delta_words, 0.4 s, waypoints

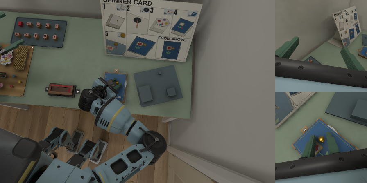R -103 908 239, 46 71 53, 75 0 -66, 28. L -489 672 395, 77 18 61, 55 28 -79, 110. Base. Camera 946, 0 98 21, 100 0 0

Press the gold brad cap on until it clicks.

R left 10 up 32 near 12 tipnear 1 open 37 L right 0 B500500500
